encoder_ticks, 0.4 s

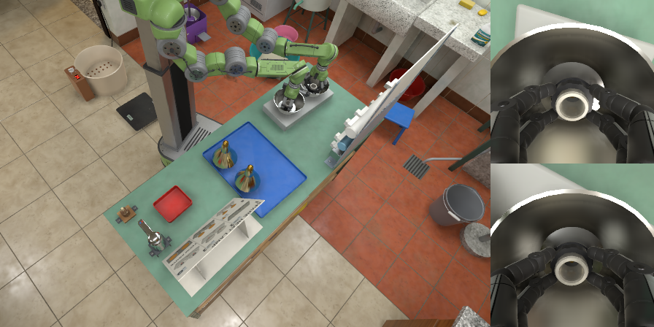R joints -33 31 55 1 32 -104 152, 552 109 78, 1 0 -100, 6 -100 0, 38, tips 19 -28 146, 18 26 146, -18 27 146, -18 -28 146. L joints 10 35 18 50 47 -130 -152, 630 293 78, -1 0 -100, 99 -16 -1, 39, tips 19 27 146, 18 -27 146, -18 -26 146, -18 26 146. Torso joints 742. Base. Camera 713 -981 1356, -14 45 -88, 89 44 9
1671,2396,2672,2060,2417,865,3779,38,19,-28,146,18,26,146,-18,27,146,-18,-28,146,2158,2446,2251,2621,2583,566,319,39,19,27,146,18,-27,146,-18,-26,146,-18,26,146,742,0,0,2048

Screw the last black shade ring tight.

1671,2388,2663,2089,2428,847,3585,45,19,-32,146,18,32,146,-18,32,146,-18,-32,146,2159,2430,2281,2605,2576,577,515,46,19,32,146,18,-32,146,-18,-32,146,-18,31,146,742,0,0,2048
